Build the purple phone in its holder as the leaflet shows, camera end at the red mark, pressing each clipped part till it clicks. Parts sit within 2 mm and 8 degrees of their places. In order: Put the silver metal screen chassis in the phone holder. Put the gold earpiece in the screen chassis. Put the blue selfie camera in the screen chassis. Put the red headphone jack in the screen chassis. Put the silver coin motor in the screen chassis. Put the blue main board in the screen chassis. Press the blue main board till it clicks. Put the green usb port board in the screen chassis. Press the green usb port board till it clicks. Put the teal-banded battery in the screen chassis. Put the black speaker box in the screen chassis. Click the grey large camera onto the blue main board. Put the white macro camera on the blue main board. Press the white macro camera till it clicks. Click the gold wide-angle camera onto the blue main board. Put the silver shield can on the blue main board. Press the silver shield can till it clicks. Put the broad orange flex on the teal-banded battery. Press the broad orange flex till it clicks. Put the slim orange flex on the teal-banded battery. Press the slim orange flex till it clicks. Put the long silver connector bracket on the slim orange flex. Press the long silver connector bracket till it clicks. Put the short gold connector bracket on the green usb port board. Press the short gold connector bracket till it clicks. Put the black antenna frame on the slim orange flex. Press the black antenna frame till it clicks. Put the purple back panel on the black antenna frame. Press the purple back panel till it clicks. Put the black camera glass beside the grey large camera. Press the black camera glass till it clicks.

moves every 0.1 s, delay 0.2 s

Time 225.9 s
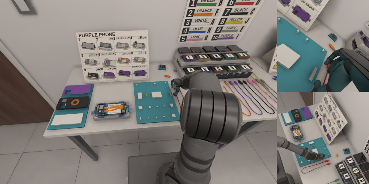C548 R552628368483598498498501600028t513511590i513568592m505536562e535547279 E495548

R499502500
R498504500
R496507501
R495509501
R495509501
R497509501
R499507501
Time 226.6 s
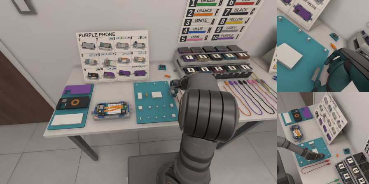C548 R550631368483598498498502600028t513511590i513568592m505536562e534547280 E495548

R500506500
hold
R500502500
hold
hold
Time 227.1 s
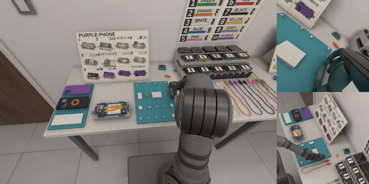C548 R549634368483598498498501600028t513511590i513568592m505536562e533548282 E495548

hold
Rt501505500i501495500
hold
Ri501495500
Ri500495500
Rt500501500i500495500
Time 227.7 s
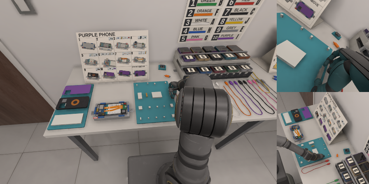C548 R549634368483598498498501600021t513516591i514563592m505536562e533548282 E495548

Rt500501500i500495500
Rt500498500i500499499
Rt500500499i500499499m500500498
hold
Rt500503500i500496500m500500497
hold
Rm500500498
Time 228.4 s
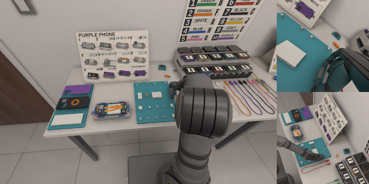C548 R549634368483598498498501600019t513516590i514559591m505536560e533548282 E495548

Ri501497499
Rm500501498
R500499501
R500496501
R495493499
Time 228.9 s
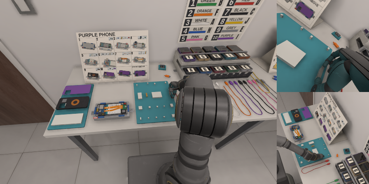C548 R549633368483598498497502600019t514517591i514559592m505537557e533548282 E495548

R485492495
R471492490
R458492486499500500500
R447492482
R439490480
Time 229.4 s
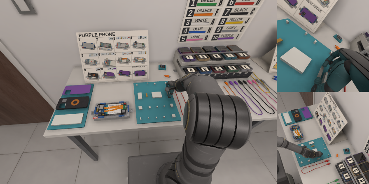C548 R538630364483598497498502600019t514517591i515559592m505537557e539545273 E495548

R434489479
R433490479
R432493478500500500500
R432496477
R432498477
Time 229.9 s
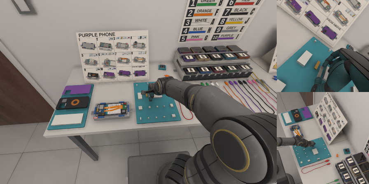C548 R511627355483599498497502600019t514517591i515559592m505537557e545545264 E495548

R432499477
R431501477
R432502477
R436503478
R442504481
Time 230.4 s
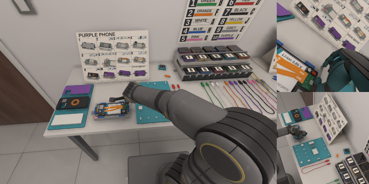C548 R478626343484599497497502600019t514517591i515559592m505537557e538545266 E495548

R452504484
R464504488
R477504492
R489504497
R497503500
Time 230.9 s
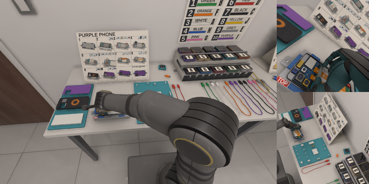C548 R460628337483599497497502600019t514517591i515559592m505537557e529546272 E495548

hold
R501501500
hold
hold
hold
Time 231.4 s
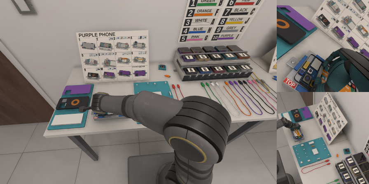C548 R459629337483598497497502600019t514517591i514559592m505537557e528546272 E495548

hold
hold
R502499501
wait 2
R501500501
hold
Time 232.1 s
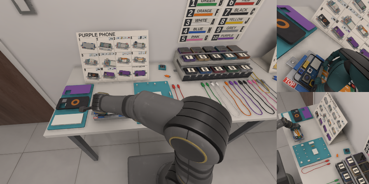C548 R459629337483598497497502600019t514517591i514559592m505537557e528546272 E495548

hold
R500500501501504499500
R500500501501507499500t500502499i500497499
R500500501501507499500t500503499
R500500501i500498500
hold
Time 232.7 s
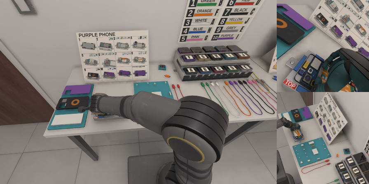C548 R459629337484599499503501600015t513518591i515555590m505537557e527547272 E495548

hold
R501500501
hold
hold
hold
hold
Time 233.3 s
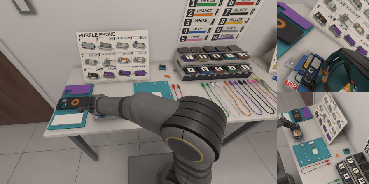C548 R459629337484599500504501600014t513519591i515554591m505537557e526547273 E495548

hold
hold
hold
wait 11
R500492502
R502485502
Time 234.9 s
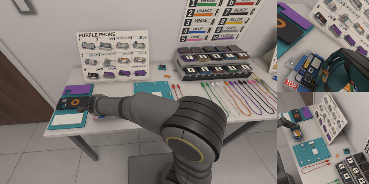C548 R459629337484599500504501600014t513519591i515554591m505537557e526547273 E495548

R508482503500500499500
R518484503500500497500t501502499i500498500
R529485505500500494500
R538484506500500492500t501504501i500496501m500499505
R541486506500500492500t500504501i500496501
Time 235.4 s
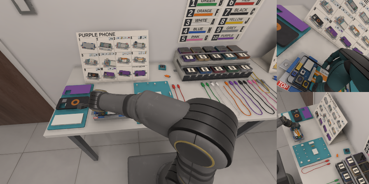C548 R465623338487599500504501600011t514521590i515553591m505537557e531546270 E495548

R540489506499500492500t500504501i500496501
R533493505499500493500t500504500i500495500
R524496504500500495500t501504500i501494500
R514499502500500497500i501494499
Rt500503500
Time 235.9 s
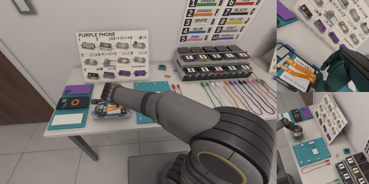C548 R481619340499600500504500600001t515527591i516545592m505536562e538545265 E495548

Rt500504499
R501499501t500505500
Rt500505500
R500499501t500499500i499506500
R495500500500500501500t500492500i499511500
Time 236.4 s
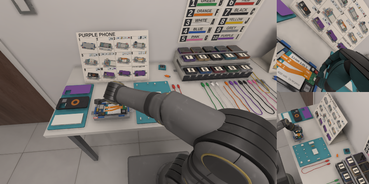C548 R482619340500600500504500600000t515532591i516543592m505536562e539545264 E495548

R490501499500499502500t499487500i498516500
R483503498500498504500t499483500i498517500
R477505497499497506500t499488500i498513500
R471508496499497507500t499492500
R469510496499497508500
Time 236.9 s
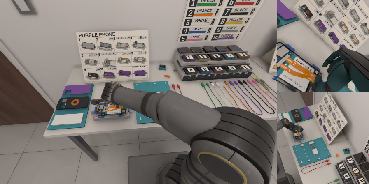C548 R475620339494600499502501600023t514515591i513564592m505536562e537545266 E495548

R471512496500497508500
R475512497500497507500
R480511498500498506500
R485508499
R492505499499499502500
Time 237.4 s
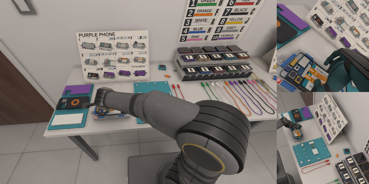C548 R464624338485599498498501600026t513513591i513566592m505536562e531546270 E495548

hold
hold
R501500501500500501500
hold
hold
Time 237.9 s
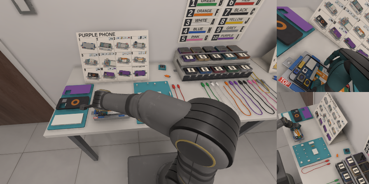C548 R461626337483599497497502600026t513513591i513566592m505536562e530546271 E495548

R500500500t500503500i500497500
R499500500500499500500t501508500i501492500
R498501500499498500500t501512500i501488500
R498502501498498500500i501488500
R497504501498498500500i501495500
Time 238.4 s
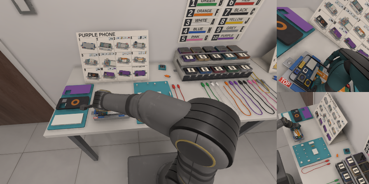C548 R461626337483599497496502600016t514519591i514559592m505536562e530546271 E495548

R497504500498497500500t501503500i501496500
R497504500t500502500i500499500
R498503500499498501500t500499498i501492497m500500499
Rt500498499i500498500m500500501
R500502500t500502500
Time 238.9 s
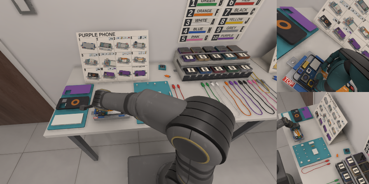C548 R459628337483598494492505600004t514526590i515549591m505536561e529546272 E495548

R501502501t501509497i501494497m500501499
R501504501t500501500i500501500m500501500
R501505501t500501499i500499499
R501506500t499498502i499504502m500500501
R501506500t500500501
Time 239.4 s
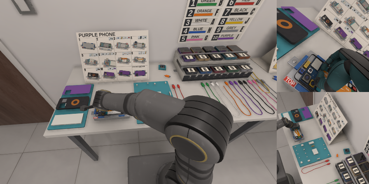C548 R459630337483598494492505600001t515529589i516548590m505537562e528546272 E495548

R501505500
Ri499502501
R501505501i499503502
R501504501499500499500t500499502
hold
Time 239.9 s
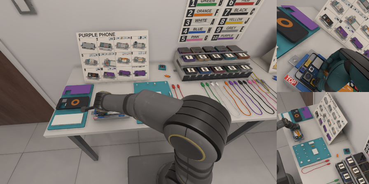C548 R459630337482598494492504600001t515529589i515549590m505537562e528547273 E495548

Ri499504503
hold
Rt500495502i499508503
R501500501t499492502i498511503
R501496501t500491502i498512503
R501493501t500492502i498511503
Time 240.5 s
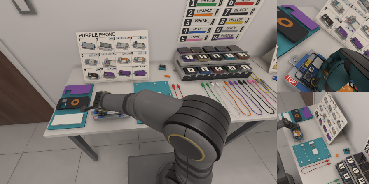C548 R459630337483598494492505600004t515528590i515551591m505537562e528547273 E495548

R502491501t500496500i499509501
R509490505t499494500i499507499
R519491509t499494499i500504498
R533492516501501501500i500501498
R544492520i500499499
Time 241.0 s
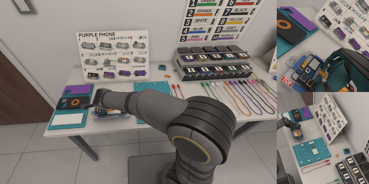C548 R462627338483598493492505600022t514517591i513565592m505537562e530546271 E495548

R553492525501502500500
R558494528
R560497529501502500500
R561499529
R561502529501502500500
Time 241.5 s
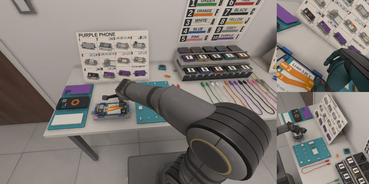C548 R485624349482598495494504600023t514515591i513564591m505537562e538545267 E495548

R560505528
R555507526502501499500
R548508523502501499500
R537508518
R528507513
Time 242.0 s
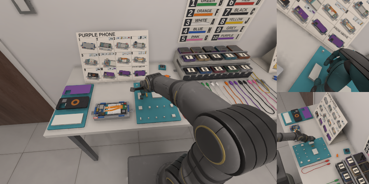C548 R510626361482598497496502600023t514515591i513564591m505537562e540545269 E495548

R516504508
R508502504
hold
hold
R500500500
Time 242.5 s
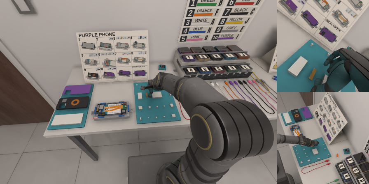C548 R517628365483598498497502600023t514515591i513564591m505537562e539545272 E495548

hold
hold
R500500500
R499500500
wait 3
R500502500
R498504500
R496507500
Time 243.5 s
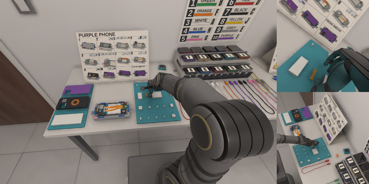C548 R517628365483598498497502600023t514515591i513564591m505537562e539545271 E495548

R495509500
R496510500
R498510500
R499508501
R500506501
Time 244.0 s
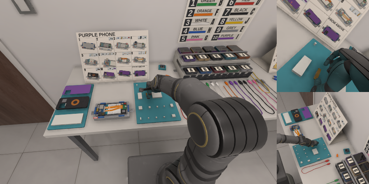C548 R515632365483598498497502600023t514515591i513564591m505537562e537545273 E495548

hold
R501501500
hold
hold
hold
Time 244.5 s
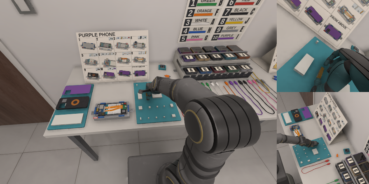C548 R515634365483598498497502600023t514515591i513564591m505537562e537546274 E495548

Rt500505500i500495500
hold
Ri500495500
Ri500495500
Rt501502500i501495500
Ri501495500
Rt500499500i500499500
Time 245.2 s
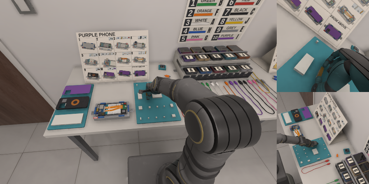C548 R515634365483598498497502600015t514520591i514557591m505537562e537546274 E495548

Rt499501499i500499499m500500499
Rm500500497
Rt500503499i500497499
Rm500500497
Rm500500498
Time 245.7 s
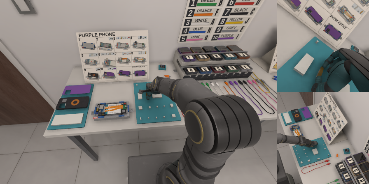C548 R515634365483598498497502600014t514520591i514556591m505537560e537546274 E495548

hold
Rm500500499
R500499501
R500495501
R496491498
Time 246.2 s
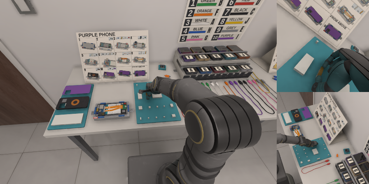C548 R515633365483598498497502600014t514520591i514557592m505537558e537546274 E495548

R488489492
R477489483
R466489476
R457490469
R450492465500501500500
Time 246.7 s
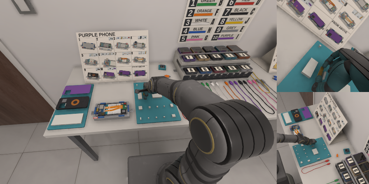C548 R508629360483598498497502600014t514520591i514557592m505537558e539545269 E495548

R450495465
R454499468
R462502473
R471504479
R481504487
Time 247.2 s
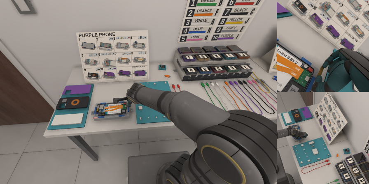C548 R485628344483599498498501600014t514520591i514557592m505537558e540545264 E495548

R490505494499500500500
R496504498
hold
hold
R501500501
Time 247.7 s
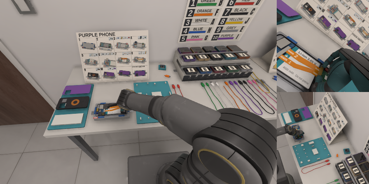C548 R481629341483599498497502600014t514520591i514557592m505537558e538545265 E495548

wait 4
R502499501
hold
hold
hold
R501501501501499503500
R501501500501498505500
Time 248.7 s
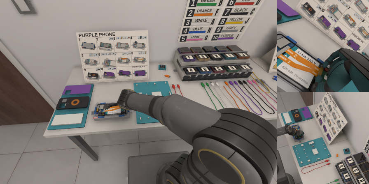C548 R482629341483599498497502600014t514520591i514557592m505537558e538545265 E495548

R501501500501498505500
R501501501
R500502501
hold
hold
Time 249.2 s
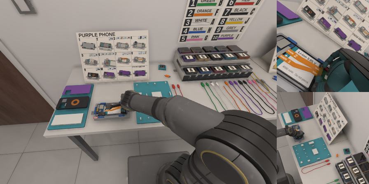C548 R482630341478598498495501600014t514520591i514556592m505537558e539545264 E495548

hold
Rt499501499i500498499
Rt500499500i500499500
Ri500501500
Rt500498500i500502500
Rt500497500i500503500
